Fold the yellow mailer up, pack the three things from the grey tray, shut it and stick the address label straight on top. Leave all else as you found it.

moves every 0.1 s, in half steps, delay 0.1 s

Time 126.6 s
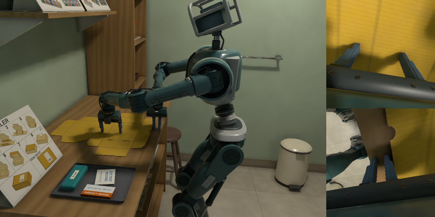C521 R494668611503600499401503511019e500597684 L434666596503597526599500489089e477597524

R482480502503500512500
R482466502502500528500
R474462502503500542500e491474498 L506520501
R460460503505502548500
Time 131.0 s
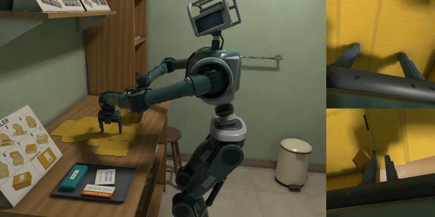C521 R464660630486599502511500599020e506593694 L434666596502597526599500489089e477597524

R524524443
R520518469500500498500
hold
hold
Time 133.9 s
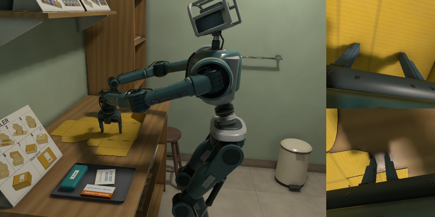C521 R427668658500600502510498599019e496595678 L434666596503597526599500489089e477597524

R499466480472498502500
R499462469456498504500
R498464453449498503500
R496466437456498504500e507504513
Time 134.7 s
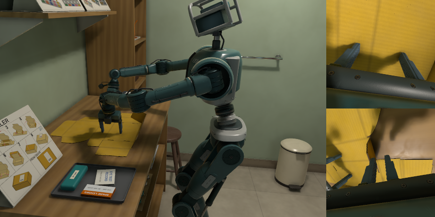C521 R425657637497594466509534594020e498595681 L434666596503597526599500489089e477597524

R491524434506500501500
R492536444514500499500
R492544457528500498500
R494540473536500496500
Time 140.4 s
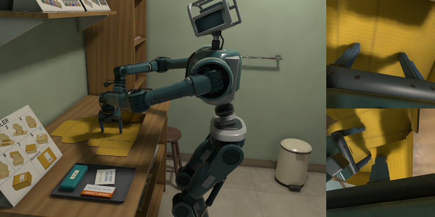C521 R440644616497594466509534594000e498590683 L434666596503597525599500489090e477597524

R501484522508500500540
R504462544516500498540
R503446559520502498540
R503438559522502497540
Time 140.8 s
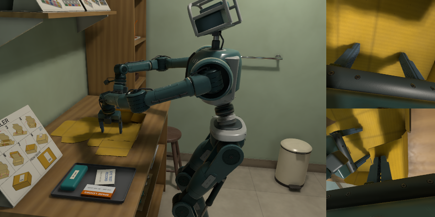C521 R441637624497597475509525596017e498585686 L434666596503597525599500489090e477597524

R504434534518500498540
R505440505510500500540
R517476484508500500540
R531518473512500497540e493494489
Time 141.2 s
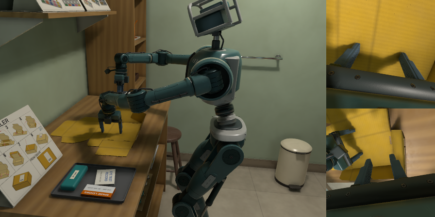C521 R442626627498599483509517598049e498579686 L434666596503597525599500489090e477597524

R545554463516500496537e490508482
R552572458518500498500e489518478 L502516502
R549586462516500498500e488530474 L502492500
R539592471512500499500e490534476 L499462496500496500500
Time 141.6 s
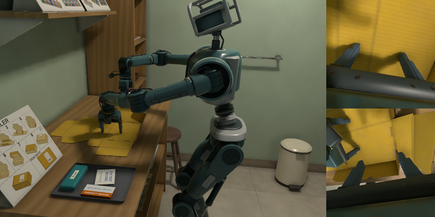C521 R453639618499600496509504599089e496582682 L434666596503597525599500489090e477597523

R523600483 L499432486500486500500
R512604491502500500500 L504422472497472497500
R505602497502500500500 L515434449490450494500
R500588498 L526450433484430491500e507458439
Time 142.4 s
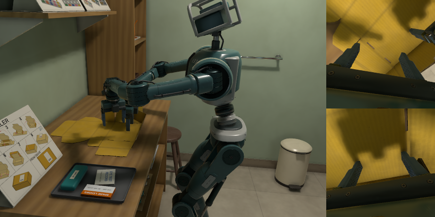C521 R457668616499600499509501600090e496596677 L444644573496600508576497565090e480583502

L556486420488424490500
L566490428490436494500
L580498435495448497500e542490433
L589504439498456498500
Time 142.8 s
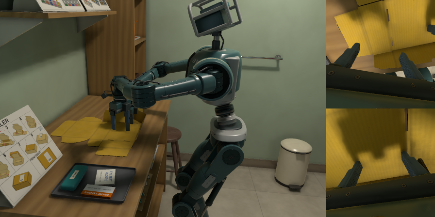C521 R457668616500600499509501600090e496596677 L455642559498600501541500591090e488580487

L593506440500460500500
L590512443500464502500
L570528456502470510500
L547548471502480518500
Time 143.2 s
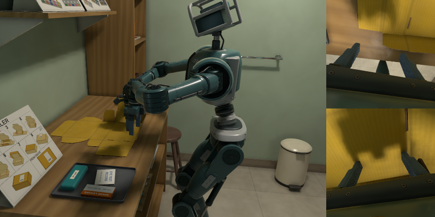C521 R457668616500600499509501600090e496596677 L475644546493600501512500599090e500581473

L517564486503490530500
L491572496503496540500
L470572503505500550500
L458560505506500554500e511542502
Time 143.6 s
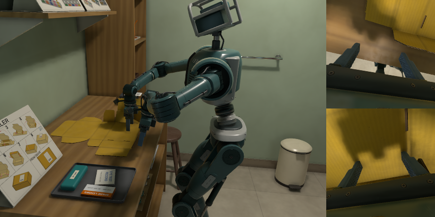C521 R457668616500600499509501600090e496596677 L476658544466594502507500600090e506589470

L446534504504500538500e499522506
L435510504
L429490514497502488500
L433480530495502468500
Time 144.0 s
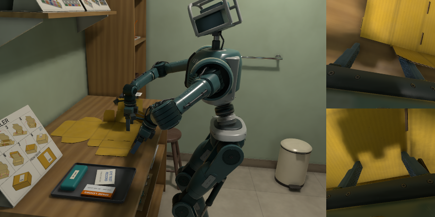C521 R457668616500600499509501600090e496596677 L464662545454588504508500600090e503591473

L442476552497500460500
L461480570499500457500
L487494581497500462500
L510510580497500470500e445508582
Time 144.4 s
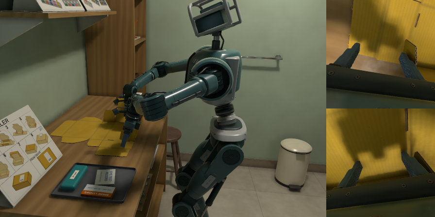C521 R457668616500600499509501600090e496596677 L456658556477597502508500600090e489588487

L528524568498500480500e463514564
L534526550e479514542
L525520527
L508508510502500500500
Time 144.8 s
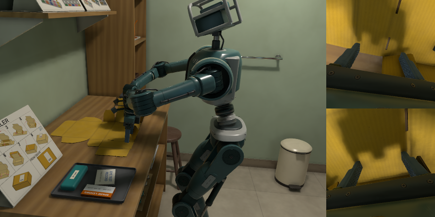C521 R457668616500600499509501600090e496596677 L462662570489599500508501600090e483591497

hold
hold
hold
hold
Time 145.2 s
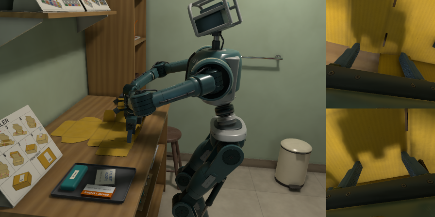C521 R457668616500600499509501600090e496596677 L463662570489599501508500600090e484591497

L496504499
hold
L496504499
L496504499
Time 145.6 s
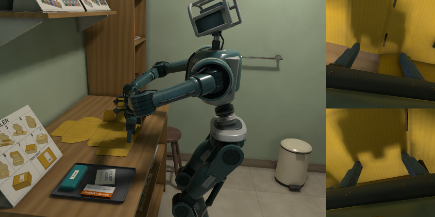C521 R457668616500600499509501600090e496596677 L462662570489599501508500600090e484591497

hold
hold
L471496507499500494460
L441488511498500490460
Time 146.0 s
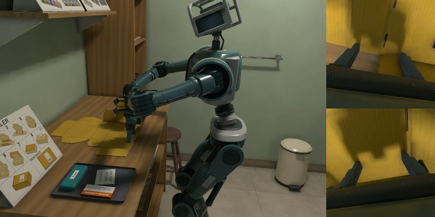C521 R457668616500600499509501600090e496596677 L460662570490600501508500600088e483591498

L415480515499500488460
L404480509499500488460
L402486485498500490460
L409494459499500494460
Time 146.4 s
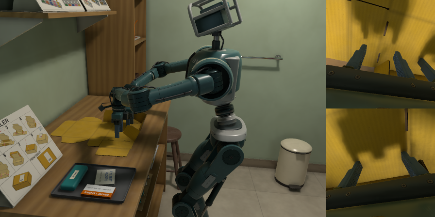C521 R457668616500600499509501600090e496596677 L440658569500600499508501600048e479589506

L413500433498500498468e500490498
L416504420e502490491
L419508416e501492494
L425512421498500500500e500502502
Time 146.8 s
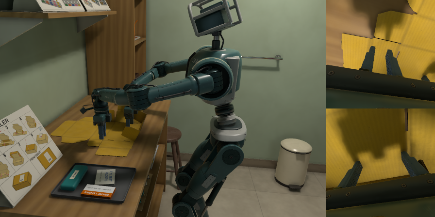C521 R457668616500600499509501600090e496596677 L426658555500600499508501600020e479588506

L439522440
L461538464
L479552488
L490554502498500500500
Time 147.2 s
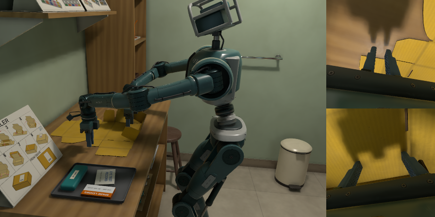C521 R457668616500600499509501600090e496596677 L417664546500600498508502600020e479591509

L497538515
L500516518
L501512524
L501508533
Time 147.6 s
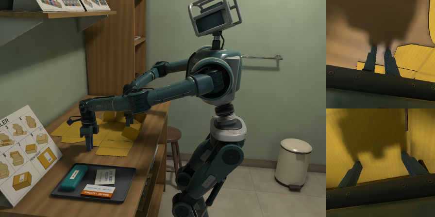C521 R457668616500600499509501600090e496596677 L417668548499600497507503600019e478593512

L502496528506502499500
L500480516512500499500
L501466520530500497500
L501460531544500496500
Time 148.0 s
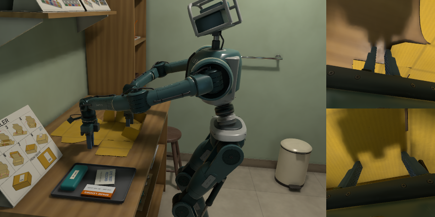C521 R457668616500600499509501600090e496596677 L417663551501600510507490599019e479593509

L502462547548502495500e511504469
L504466563544502496500e507504484
L505474579528502498500e499502506
L510490588e488500529
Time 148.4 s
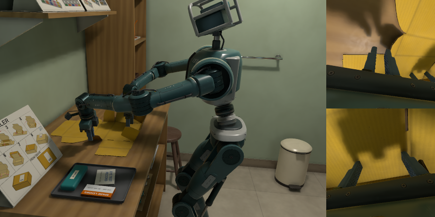C521 R457668616500600499510501600090e496596677 L418656561502594533508467594020e480593505

L505498579504500499500
L504508571
L502526565494500499500
L501540557485500499500
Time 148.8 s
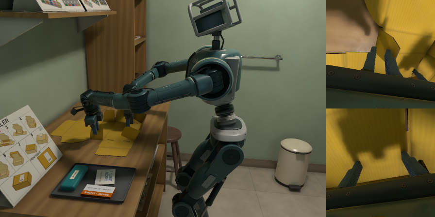C521 R457668616500600499510501600090e496596677 L419657576502594533508467594020e478594515

L501546543471500500500
L500544527464500502500
L497526515474500504500
hold
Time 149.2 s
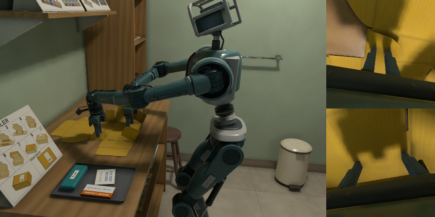C521 R457668616500600499510501600090e496596677 L420665583501599513508487599020e476594529

L497504497498500500500
hold
hold
L495484479508500498479
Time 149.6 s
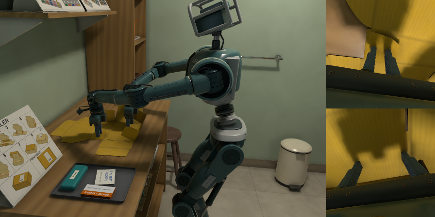C521 R457668616500600499510501600090e496596677 L420665583501599513508487599020e476594529

L493464452516500498500
L495454423516500498500
L502458407510500498500e513478405
L508472392498500498500e520474407
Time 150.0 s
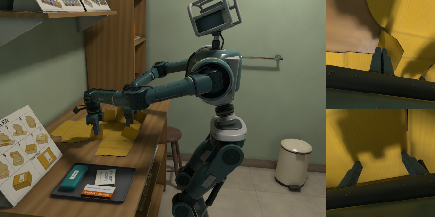C521 R457668616500600499510501600090e496596677 L420655566501598521508479597000e478591512

L517488383487500499500
L525504382482500500500
L529512383480500501500
L536520385478500501500
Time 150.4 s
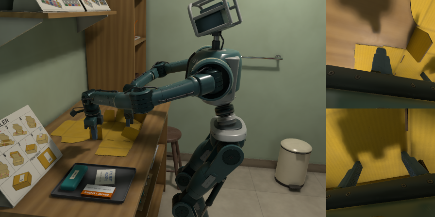C521 R457668616500600499510501600090e496596677 L425655541500600508508492599000e484588495

L537524393480500501500e537492438
L529534420484500500500e531496456
L518544451489500498500e516504480
L509556484
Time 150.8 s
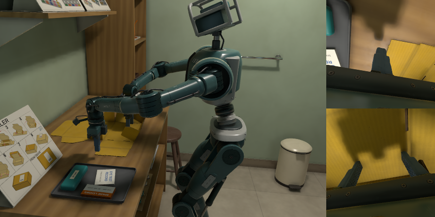C521 R457668616500600499510501600090e496596677 L431661527499600498508502600000e490588485

L503558505
L501538520
L499516523
L499512531
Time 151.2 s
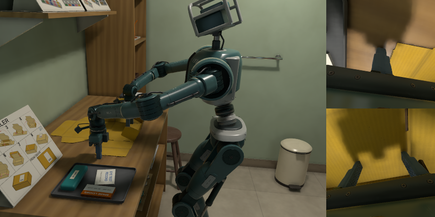C521 R457668616500600499510501600090e496596677 L432668527500600497508503600000e490590487

L500506537502502500500
L501484531
L501454520
L501434533
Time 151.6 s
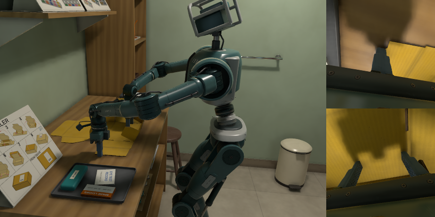C521 R457668616500600499510501600090e496596677 L432664532499600496508504600000e489589488

L503440538
L498474502
L495514460e514500480
L495560458e510514490
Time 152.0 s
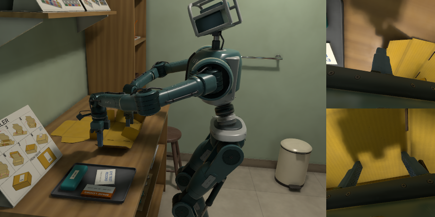C521 R457668616500600499510501600090e496596677 L432657531500600497509503600000e489587486

L495578489
L499550515502500500500
L499500523508500500500
L497468523522500499500
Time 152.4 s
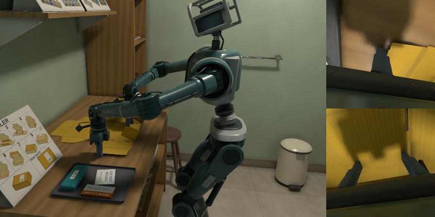C521 R457668616500600499510501600090e496596677 L432665532500600501508499600000e489590487

L497462525538500496500
L501462539548500495500
L501460551549500497500
L502454563532502497500
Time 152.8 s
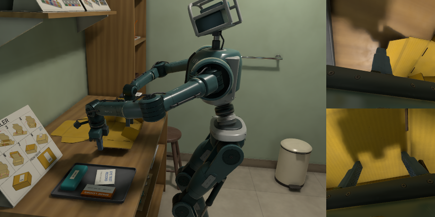C521 R457668616500600499510501600090e496596677 L433656538502595531508468595000e494590482

L504450571
L504442573504500499500
L504440573e478478521
L504446581e472476531
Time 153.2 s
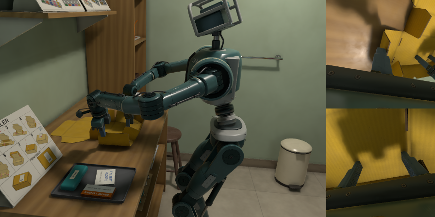C521 R457668616500600499510501600090e496596677 L434645551502594534508466594000e491587485

L505456587e468480540
L505472593e466488549
L506486597
L506504597
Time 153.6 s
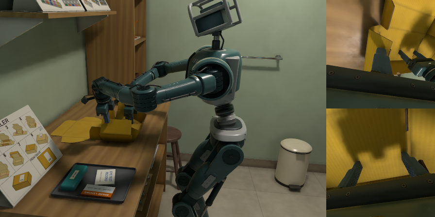C521 R457668616500600499510501600090e496596677 L435638570502594534508466594000e484584495

L505516595
L504526581
L502528565
L500522537
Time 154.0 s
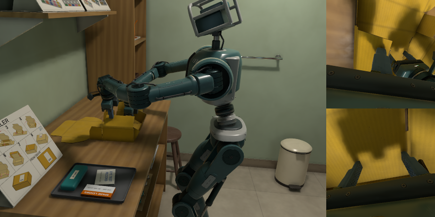C521 R457668616500600499510501600090e496596677 L437642588503594534508466594000e479587507

hold
hold
hold
L495484479492500500540
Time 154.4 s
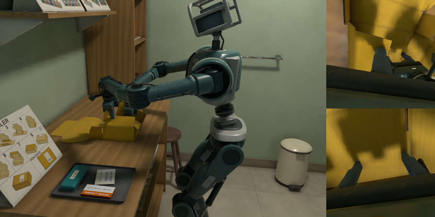C521 R457668616500600499510501600090e496596677 L437642588503594534508466594000e478588508

L494462456484500500540
L491444443478500501540e502448481
L494440444478502501540
L492436465484504502540
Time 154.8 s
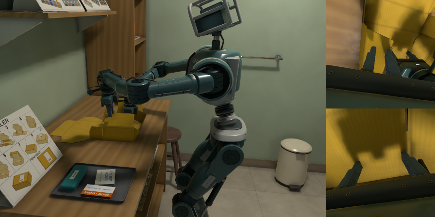C521 R457668616500600499510501600090e496596677 L436630577502598520509480598035e478579505

L491442488490510502540
L484468500495534503540
L477498499495558503540
L470520494495576505540
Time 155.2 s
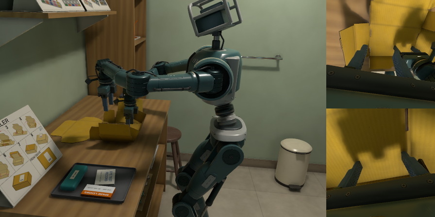C521 R457668616500600499510501600090e496596677 L433625577504599515537485592071e477575508

L465530491493586506540e489502535
L462534488494592508534
L460534488494594508500
L460542488494596508500
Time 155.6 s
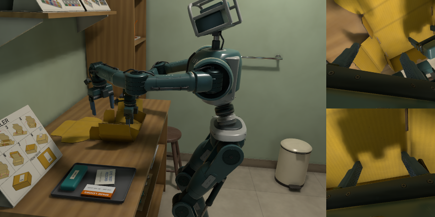C521 R457668616500600499510501600090e496596677 L426631574506600507586491549107e475577516

L460550488494596508500
L465556489495584507500
L472560494497564505500e499520525
L483566496497540503500e499522521
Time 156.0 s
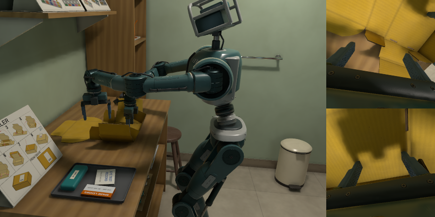C521 R457668616500600499510501600090e496596677 L420641572505600501600495501110e474581523

L489572498498522502500e501528514
L494584499
L498584500
L512554499500500498500
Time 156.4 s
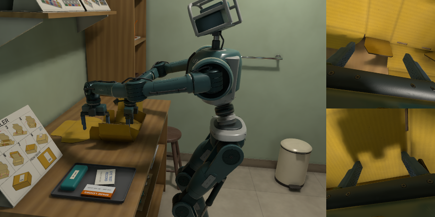C521 R457668616500600499510501600090e496596677 L420657572504600500600496492110e475589526

L522512499499500494500
L524478497500500490500
L522464497499500488500
L524460497499500486500
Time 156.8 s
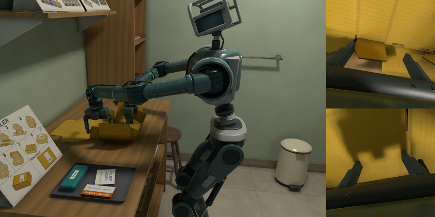C521 R457668616500600499510501600090e496596677 L424655572509600499599491491110e475588523

L533462499498500482500
L544464496498500482500
L554468496498500482500e502482473
L562480494499500486500
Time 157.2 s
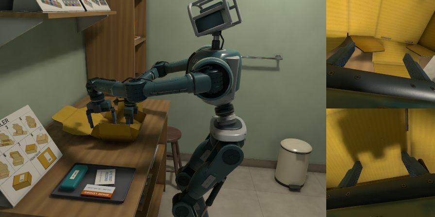C521 R457668616500600499509501600090e496596677 L432646571518598499598482492110e475584519

L567490495
L569504495498500492500
L562516494499500494500
L548526495500500500500
